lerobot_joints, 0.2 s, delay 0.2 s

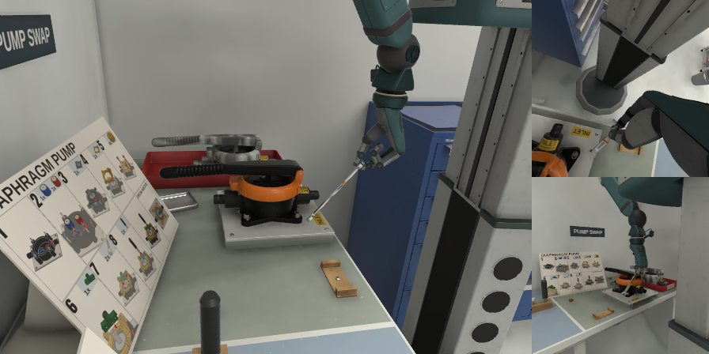R joints -26 72 145 -37 -140, 225 43 194, 58 -15 -80, -77 20 -60, 0, tips 18 41 124, 17 52 124, 6 45 63. Torso joints 982. Base. Camera 455 801 478, -3 -92 -39, -100 2 4
{"j1.pos": -26.0, "j2.pos": 72.0, "j3.pos": 145.0, "j4.pos": -37.1, "j5.pos": -139.5, "grip.pos": 0, "thumb_x.pos": 17.8, "thumb_y.pos": 40.7, "thumb_z.pos": 123.5, "index_x.pos": 16.8, "index_y.pos": 51.6, "index_z.pos": 123.8, "middle_x.pos": 6.4, "middle_y.pos": 45.1, "middle_z.pos": 63.0, "t1.pos": 981.7, "forward.pos": 0.0, "left.pos": 0.0, "turn_left.pos": 0.0}

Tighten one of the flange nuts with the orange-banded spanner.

{"j1.pos": -39.9, "j2.pos": 66.2, "j3.pos": 140.6, "j4.pos": -27.0, "j5.pos": -103.4, "grip.pos": 0, "thumb_x.pos": 20.8, "thumb_y.pos": 60.3, "thumb_z.pos": 115.0, "index_x.pos": 19.8, "index_y.pos": 35.1, "index_z.pos": 116.3, "middle_x.pos": 6.4, "middle_y.pos": 45.1, "middle_z.pos": 63.0, "t1.pos": 981.7, "forward.pos": 0.0, "left.pos": 0.0, "turn_left.pos": 0.0}
